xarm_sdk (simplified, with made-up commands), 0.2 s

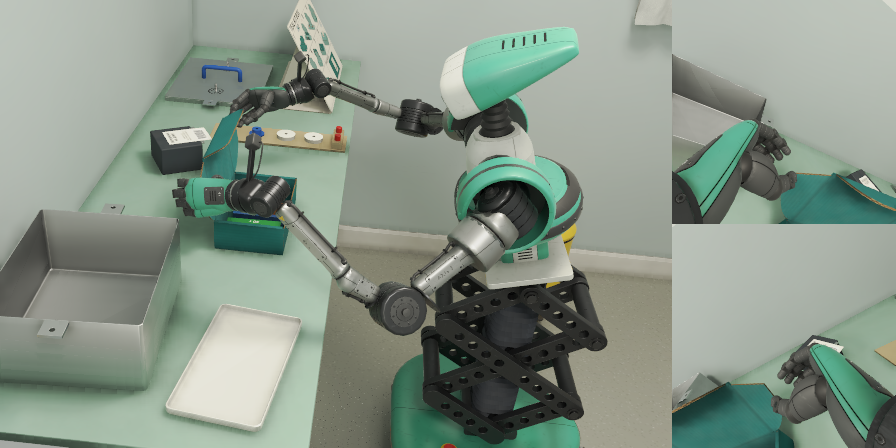R 691 -178 1002, 41 83 -39, 90 -44 0, 25, tips 14 27 124, 21 67 125, 5 67 126, -12 68 122, -28 69 109. L 712 213 1027, 35 -84 -41, -93 -38 -1, 25, tips 15 -27 124, 21 -67 125, 4 -67 125, -13 -68 122, -27 -69 109. Base. Camera 385 1575 1814, 2 -85 -53, -99 -7 7
right.set_servo_cartesian([690.8, -177.7, 1002.2, 179.9, -67.2, 63.9])
right.set_gripper_position(223)
right.move_thumb(14.4, 26.9, 124.4)
right.move_index(20.7, 66.6, 125.0)
right.move_middle(4.6, 67.4, 125.8)
right.move_ring(-12.5, 67.7, 121.6)
right.move_little(-27.8, 69.4, 109.4)
left.set_servo_cartesian([711.9, 213.3, 1027.4, -179.2, -66.0, -68.4])
left.set_gripper_position(217)
left.move_thumb(14.8, -27.3, 123.9)
left.move_index(20.9, -66.8, 125.4)
left.move_middle(3.7, -66.8, 125.3)
left.move_ring(-12.6, -67.6, 121.6)
left.move_little(-27.3, -69.4, 109.4)
base.move(0.0, 0.0, 0.0)

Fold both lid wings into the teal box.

right.set_servo_cartesian([692.5, -171.1, 1001.7, 179.8, -67.2, 64.0])
right.set_gripper_position(226)
right.move_thumb(14.5, 27.0, 124.4)
right.move_index(20.6, 67.4, 124.9)
right.move_ring(-12.5, 67.5, 121.5)
right.move_little(-28.0, 68.8, 109.6)
left.set_servo_cartesian([712.0, 206.6, 1025.0, -179.2, -66.0, -68.5])
left.set_gripper_position(220)
left.move_thumb(14.9, -27.1, 124.0)
left.move_index(20.8, -66.3, 125.5)
left.move_middle(3.8, -66.4, 125.4)
left.move_ring(-12.6, -68.3, 121.6)
left.move_little(-27.3, -69.2, 109.4)
